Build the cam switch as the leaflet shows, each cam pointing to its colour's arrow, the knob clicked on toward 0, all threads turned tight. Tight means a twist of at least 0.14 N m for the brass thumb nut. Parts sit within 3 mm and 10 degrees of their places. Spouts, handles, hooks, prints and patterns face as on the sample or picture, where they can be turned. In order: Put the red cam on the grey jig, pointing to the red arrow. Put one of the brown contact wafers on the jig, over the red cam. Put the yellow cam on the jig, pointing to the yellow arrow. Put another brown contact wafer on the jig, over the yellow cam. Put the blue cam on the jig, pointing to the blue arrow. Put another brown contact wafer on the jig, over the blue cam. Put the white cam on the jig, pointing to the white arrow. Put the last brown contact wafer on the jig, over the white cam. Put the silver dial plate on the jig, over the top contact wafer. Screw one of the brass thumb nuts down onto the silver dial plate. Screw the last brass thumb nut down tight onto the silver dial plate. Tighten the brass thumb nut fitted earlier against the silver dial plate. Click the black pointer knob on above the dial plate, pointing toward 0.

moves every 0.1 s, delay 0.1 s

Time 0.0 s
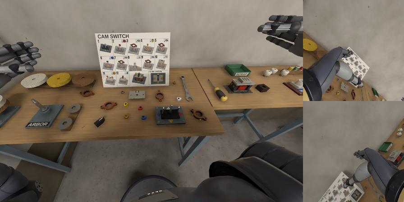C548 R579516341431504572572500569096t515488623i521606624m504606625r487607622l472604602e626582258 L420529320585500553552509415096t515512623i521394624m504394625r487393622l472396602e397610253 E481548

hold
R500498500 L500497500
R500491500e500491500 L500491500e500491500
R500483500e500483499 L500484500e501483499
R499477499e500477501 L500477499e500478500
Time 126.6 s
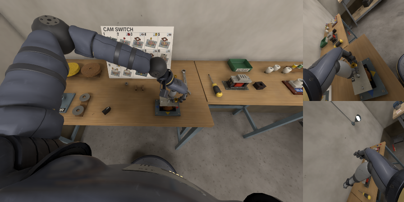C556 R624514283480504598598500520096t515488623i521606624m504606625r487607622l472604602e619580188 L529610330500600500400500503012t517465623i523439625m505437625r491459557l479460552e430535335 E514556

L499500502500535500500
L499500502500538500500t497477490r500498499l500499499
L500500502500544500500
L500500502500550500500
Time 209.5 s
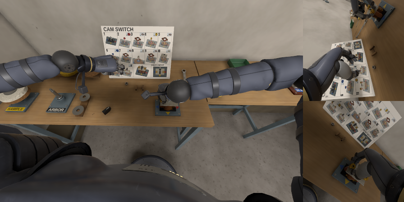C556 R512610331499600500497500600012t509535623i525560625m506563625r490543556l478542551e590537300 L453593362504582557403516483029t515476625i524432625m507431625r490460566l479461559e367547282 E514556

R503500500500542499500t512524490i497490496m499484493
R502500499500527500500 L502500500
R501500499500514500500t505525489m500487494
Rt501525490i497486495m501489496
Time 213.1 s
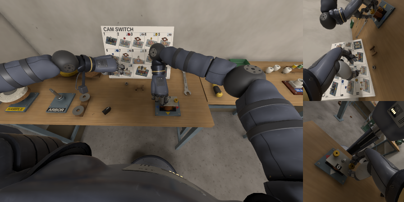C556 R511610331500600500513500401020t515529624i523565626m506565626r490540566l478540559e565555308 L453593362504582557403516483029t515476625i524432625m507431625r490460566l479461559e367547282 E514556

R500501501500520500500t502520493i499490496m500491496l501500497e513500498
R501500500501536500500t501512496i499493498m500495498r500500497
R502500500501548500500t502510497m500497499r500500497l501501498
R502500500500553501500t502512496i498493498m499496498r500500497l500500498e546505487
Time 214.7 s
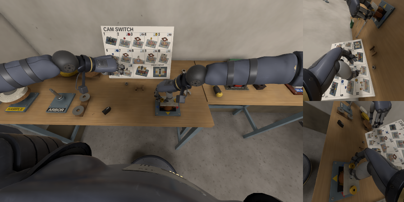C556 R513611332500600500414500550013t515533623i524563625m507560624r490543556l478541551e601530292 L453593362504582557403516483029t515476625i524432625m507431625r490460566l479461559e367547282 E514556

R500500499500529500500
R500500499500537500500
R499500499500545499500e483516515
R499500499500550499500
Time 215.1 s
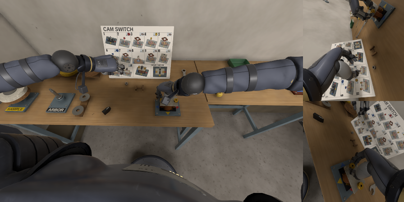C556 R513611331500600499445500583013t515534623i523563625m507560624r490543556l478541551e600534293 L453593362504582557403516483029t515476625i524432625m507431625r490460566l479461559e367547282 E514556

R499500499500553499500e461510523
R501500500500555499500t508518494i497489497m499490496
R502500500500554499500e456510519
R501500499500542500500t510518494m499489495
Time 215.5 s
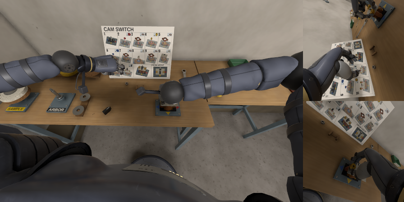C556 R512611331500600500518500598012t511534623i525560625m506563625r490543556l478541551e586539303 L453593362504582557403516483029t515476625i524432625m507431625r490460566l479461559e367547282 E514556

R500500499500527499500
R500500500499513499500t504519493i497489496m500493497
hold
R500500500500501500500
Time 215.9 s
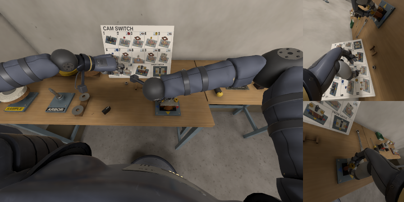C556 R512610331500600500558500581012t518533624i524562625m505560624r490543556l478541551e575542306 L453592362504582557403516483029t515476625i524432625m507431625r490460566l479461559e367547282 E514556

Rt501519493
hold
Rt500515495i499491497m501494498
R500498500500496500500t500506498i500496499m500498499
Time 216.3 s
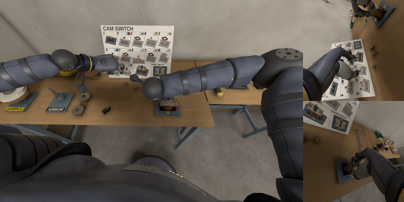C556 R512610331500600500559500581013t518533623i523562625m505560624r490543556l478541551e575542306 L453592362504582557403516483029t515476625i524432625m507431625r490460566l479461559e367547282 E514556

R500495500500490500500t500499500i500501500m500501500
R501495500500473500500t500498500i499502500m499502500e523487492
R501496500500456500500t500497500i499503500m500503500e538486486
R502499500500447500500t500497500i500504500m500504500e547488480
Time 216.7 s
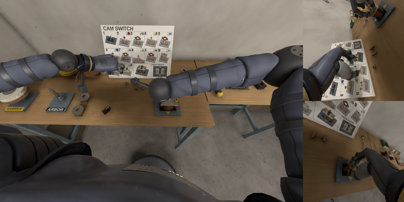C556 R512609331500600500534500594017t518531624i523565626m505562625r490543556l478541551e580539305 L453592362504582557403516483029t515476625i524432625m507431625r490460566l479461559e367547282 E514556

R502500500500446500500t499495500m501505500r500499502l500499503
R501500500500448501500t498496501r500498506e539493477
R500500501499450501500i500501500r500499504l501497504
R500500501500457500500m500501501l501499504
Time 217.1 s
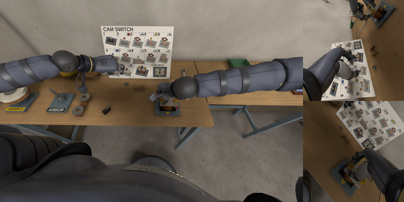C556 R512609331501600500457501590027t517526624i523568626m506567625r490541560l478540554e597536296 L453593362504582557403516483029t515476625i524432625m507431625r490460566l479461559e367547282 E514556

R500500501500467501500t499499500r500500502l501499504e505480492
R500500501499473501500l500501503
R500499501500474501500m501501500r500500502l500500502
R500500501501474500500r500500502e500502500
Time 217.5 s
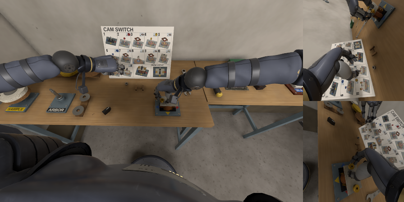C556 R513609331500600499420501559028t516525625i523568626m506568626r490541562l478539558e601528292 L453593362504582557403516483029t515476625i524432625m507431625r490460566l479461559e367547282 E514556

R500500501501474500500r500500502e507525501
R500500501500474500500r500500502e511542501
R501500500499473500500e507548502
R500500500500469500500r500499501e500549504 Le500500501
